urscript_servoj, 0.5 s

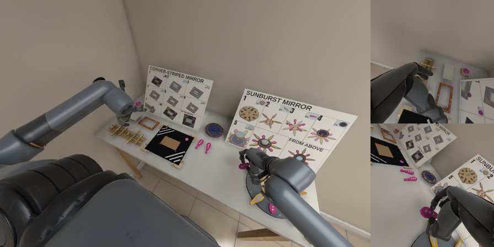R joints 22 50 -52 131 25 -63 36, 462 -49 74, 3 3 -100, 79 61 4, 6, tips 16 29 108, 25 59 109, 6 45 63, -14 42 56. L joints -41 63 40 127 -135 88 -28, 375 509 164, 70 7 -71, 53 -72 45, 96, tips 17 13 122, 29 -106 123, 6 -107 125, -18 -107 121. Torso joints 638. Base. Camera 117 42 612, 57 36 -74, 54 -84 0
servoj([0.3859, 0.8722, -0.9098, 2.2777, 0.4441, -1.0996, 0.6356]) # right
rq_move(238) # right
set_thumb([0.016, 0.029, 0.108]) # right
set_index([0.025, 0.059, 0.109]) # right
set_middle([0.006, 0.045, 0.063]) # right
set_ring([-0.014, 0.042, 0.056]) # right
servoj([-0.7206, 1.0999, 0.7052, 2.2238, -2.3560, 1.5342, -0.4830]) # left
rq_move(0) # left
set_thumb([0.017, 0.013, 0.122]) # left
set_index([0.029, -0.106, 0.123]) # left
set_middle([0.006, -0.107, 0.125]) # left
set_ring([-0.018, -0.107, 0.121]) # left
set_torso([0.638])
set_base([0.000, 0.000, 0.0000])

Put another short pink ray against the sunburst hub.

servoj([0.1215, 0.8954, -0.8571, 2.3535, 0.0701, -1.2613, 1.0067]) # right
rq_move(255) # right
set_thumb([0.018, 0.034, 0.106]) # right
set_index([0.025, 0.053, 0.106]) # right
set_ring([-0.013, 0.042, 0.057]) # right
servoj([-0.7187, 1.1016, 0.7031, 2.2223, -2.3566, 1.5347, -0.4820]) # left
set_index([0.029, -0.106, 0.124]) # left
set_base([0.000, 0.000, 0.0003])
